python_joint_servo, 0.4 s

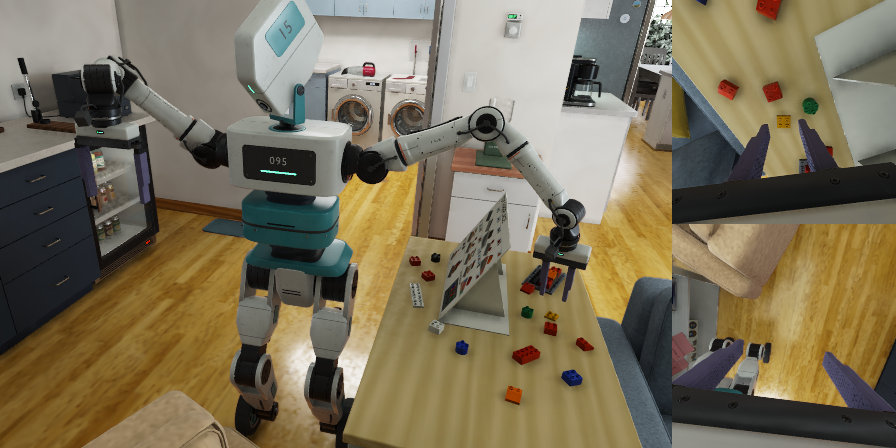R joints -21 135 40 97 -48 94 -147, 407 -303 393, 0 0 -100, 0 -100 0, 128. L joints 4 119 -78 74 -36 47 101, 70 768 102, -18 9 -98, -35 -94 -2, 47. Torso joints 348. Base. Camera 1327 422 812, -89 -20 -41, -23 97 3
right.servo_j([-0.371, 2.358, 0.696, 1.694, -0.833, 1.632, -2.572])
right.gripper.move(0.128)
left.servo_j([0.076, 2.074, -1.362, 1.297, -0.636, 0.820, 1.761])
left.gripper.move(0.047)
torso.move(0.348)
base.move(0.000, 0.000, 0.000)

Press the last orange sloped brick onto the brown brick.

right.servo_j([-0.372, 2.356, 0.695, 1.696, -0.834, 1.630, -2.571])
left.servo_j([-0.071, 2.020, -1.038, 1.292, -0.738, 0.886, 2.007])
torso.move(0.349)
base.move(0.000, 0.000, 0.001)
